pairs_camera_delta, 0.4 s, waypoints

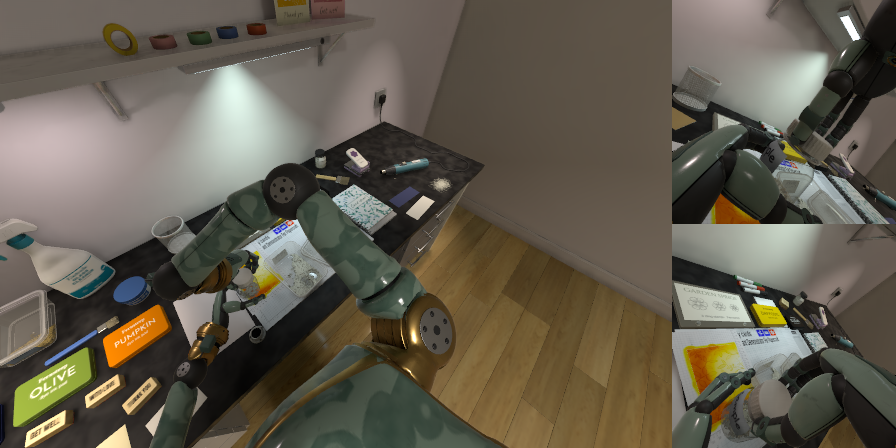R -214 122 519, -4 65 76, 34 -71 62, 37, tips 17 13 105, 17 64 105, 2 61 105. L -209 151 561, 76 -40 51, 64 62 -46, 75, tips 13 3 104, 18 -88 105, 3 -81 105. Camera 1387, 0 -65 -76

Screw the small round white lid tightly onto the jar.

R: position x=+15 y=-48 z=+22 rotation rx=+0.3 ry=-5.1 rz=-6.7 grip=-15 thumb thumb_x=-2 thumb_y=+15 thumb_z=-2 index index_x=+0 index_y=-12 index_z=-2 middle middle_x=+1 middle_y=-3 middle_z=-1 | L: position x=-27 y=+10 z=-24 grip=-2 thumb thumb_x=+0 thumb_y=+0 thumb_z=+0 index index_x=+0 index_y=+5 index_z=+0 middle middle_x=+0 middle_y=-1 middle_z=+0
